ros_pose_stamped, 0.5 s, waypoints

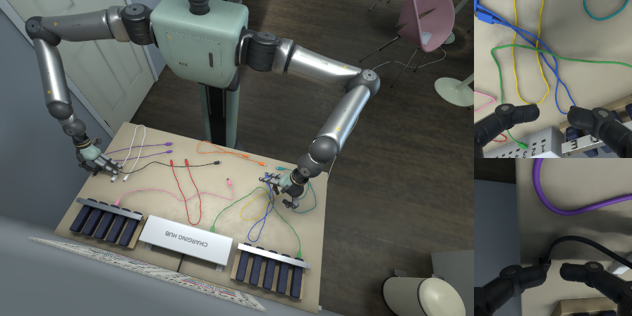R 531 -389 10, 40 17 -90, -24 97 7, 11, tips 0 -15 128, 23 101 131, 0 14 130, -23 103 129. L 464 440 138, 20 -15 -97, 63 78 1, 25, tips 0 23 129, 23 -103 129, 0 -20 131, -23 -103 129. Base. Camera 768 305 966, -46 -8 -89, -26 96 5
right_pose: {position: {x: 0.5306, y: -0.3893, z: 0.0103}, orientation: {x: -0.112, y: 0.969, z: 0.063, w: 0.213}}
right_gripper: {position: 0.0114}
right_thumb: {thumb_x: 0.0000, thumb_y: -0.0152, thumb_z: 0.1280}
right_index: {index_x: 0.0230, index_y: 0.1007, index_z: 0.1310}
right_middle: {middle_x: 0.0000, middle_y: 0.0140, middle_z: 0.1299}
right_ring: {ring_x: -0.0230, ring_y: 0.1026, ring_z: 0.1292}
left_pose: {position: {x: 0.4642, y: 0.4398, z: 0.1376}, orientation: {x: 0.333, y: 0.935, z: -0.040, w: 0.120}}
left_gripper: {position: 0.0251}
left_thumb: {thumb_x: 0.0000, thumb_y: 0.0226, thumb_z: 0.1289}
left_index: {index_x: 0.0230, index_y: -0.1026, index_z: 0.1292}
left_middle: {middle_x: 0.0000, middle_y: -0.0202, middle_z: 0.1309}
left_ring: {ring_x: -0.0230, ring_y: -0.1026, ring_z: 0.1289}
base: {forward: 0.0000, left: 0.0000, turn_left: 0.000}

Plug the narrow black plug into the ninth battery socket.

right_pose: {position: {x: 0.5318, y: -0.3925, z: 0.0103}, orientation: {x: -0.085, y: 0.972, z: 0.058, w: 0.213}}
right_gripper: {position: 0.0102}
right_thumb: {thumb_x: 0.0000, thumb_y: -0.0150, thumb_z: 0.1288}
right_index: {index_x: 0.0230, index_y: 0.1025, index_z: 0.1291}
right_middle: {middle_x: 0.0000, middle_y: 0.0128, middle_z: 0.1307}
right_ring: {ring_x: -0.0230, ring_y: 0.1030, ring_z: 0.1287}
left_pose: {position: {x: 0.4646, y: 0.4393, z: 0.1378}, orientation: {x: 0.333, y: 0.935, z: -0.040, w: 0.120}}
left_gripper: {position: 0.0253}
left_thumb: {thumb_x: 0.0000, thumb_y: 0.0225, thumb_z: 0.1289}
left_index: {index_x: 0.0230, index_y: -0.1028, index_z: 0.1291}
left_middle: {middle_x: 0.0000, middle_y: -0.0203, middle_z: 0.1308}
left_ring: {ring_x: -0.0230, ring_y: -0.1030, ring_z: 0.1285}
base: {forward: 0.0001, left: -0.0002, turn_left: 0.000}
